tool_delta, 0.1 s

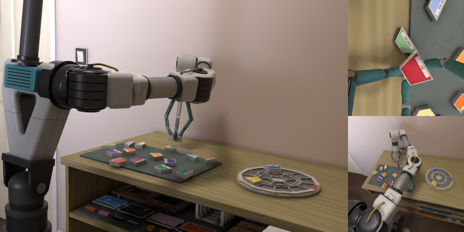R 24 425 1746, -10 99 -14, -88 -15 -45, 34, tips 0 -15 198, 36 20 200, -12 6 198. Base. Camera 494, 1 19 98, 100 -4 0

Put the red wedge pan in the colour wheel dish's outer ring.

R578472501502499482485t500502500i492495499m503501499 B500500500
